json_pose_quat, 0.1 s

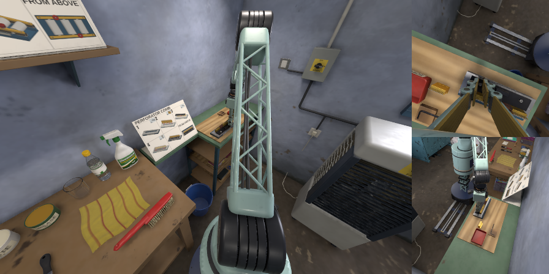R 531 -738 915, 0 0 -100, -27 96 0, 14. Base. Camera 36 147 1600, 50 -57 -65, -75 -66 0
{"arm": {"position": [0.531, -0.738, 0.915], "rotation": [0.001, -0.136, 0.991, -0.001], "gripper": 0.014}, "base": [0.000, 0.000, 0.000]}

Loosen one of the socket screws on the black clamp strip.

{"arm": {"rotation": [0.001, 0.038, 0.999, -0.001]}}
